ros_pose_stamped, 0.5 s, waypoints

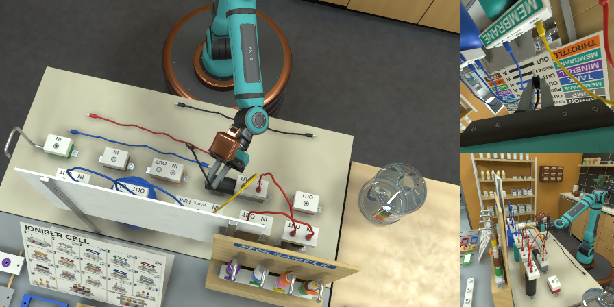R 739 264 1074, 99 -11 -2, 11 98 17, 13. Base. Camera 1116 418 2494, -32 -10 -94, -43 90 5
pose: {position: {x: 0.7392, y: 0.2640, z: 1.0736}, orientation: {x: 0.102, y: 0.708, z: 0.023, w: 0.698}}
gripper: {position: 0.0127}
base: {forward: 0.0000, left: 0.0000, turn_left: 0.000}

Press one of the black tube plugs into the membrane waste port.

pose: {position: {x: 0.8026, y: 0.2578, z: 1.0231}, orientation: {x: 0.051, y: 0.763, z: -0.041, w: 0.644}}
gripper: {position: 0.0000}
base: {forward: -0.0001, left: 0.0000, turn_left: 0.000}
